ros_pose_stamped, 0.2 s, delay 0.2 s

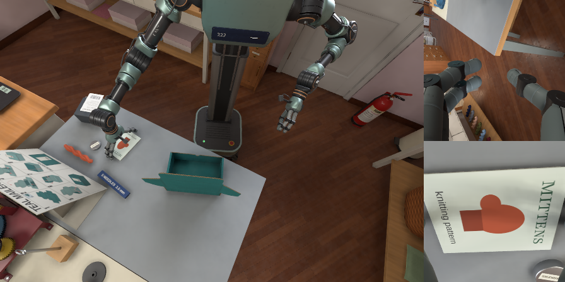R 465 -521 8, 0 0 -100, 87 -50 0, 126, tips 0 -89 136, 12 89 137, -12 89 137. L 395 239 167, 72 -34 -60, -64 0 -77, 30, tips 0 24 146, 12 -23 147, -12 -23 147. Base. Camera 858 -109 914, -44 4 -90, -5 100 7
right_pose: {position: {x: 0.4653, y: -0.5206, z: 0.0077}, orientation: {x: -0.865, y: -0.502, z: 0.002, w: 0.000}}
right_gripper: {position: 0.1261}
right_thumb: {thumb_x: 0.0000, thumb_y: -0.0892, thumb_z: 0.1364}
right_index: {index_x: 0.0115, index_y: 0.0886, index_z: 0.1372}
right_middle: {middle_x: -0.0115, middle_y: 0.0894, middle_z: 0.1371}
left_pose: {position: {x: 0.3955, y: 0.2388, z: 0.1668}, orientation: {x: -0.579, y: 0.683, z: -0.407, w: 0.184}}
left_gripper: {position: 0.0300}
left_thumb: {thumb_x: 0.0000, thumb_y: 0.0241, thumb_z: 0.1459}
left_index: {index_x: 0.0115, index_y: -0.0230, index_z: 0.1467}
left_middle: {middle_x: -0.0115, middle_y: -0.0229, middle_z: 0.1470}
base: {forward: 0.0000, left: 0.0000, turn_left: 0.000}

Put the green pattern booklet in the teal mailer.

right_pose: {position: {x: 0.4655, y: -0.5207, z: 0.0077}, orientation: {x: -0.865, y: -0.502, z: 0.002, w: 0.000}}
right_thumb: {thumb_x: 0.0000, thumb_y: -0.0732, thumb_z: 0.1449}
right_index: {index_x: 0.0115, index_y: 0.0721, index_z: 0.1465}
right_middle: {middle_x: -0.0115, middle_y: 0.0728, middle_z: 0.1462}
left_pose: {position: {x: 0.3956, y: 0.2391, z: 0.1667}, orientation: {x: -0.579, y: 0.683, z: -0.406, w: 0.184}}
left_gripper: {position: 0.0301}
left_thumb: {thumb_x: 0.0000, thumb_y: 0.0242, thumb_z: 0.1458}
left_index: {index_x: 0.0115, index_y: -0.0232, index_z: 0.1467}
left_middle: {middle_x: -0.0115, middle_y: -0.0230, middle_z: 0.1469}
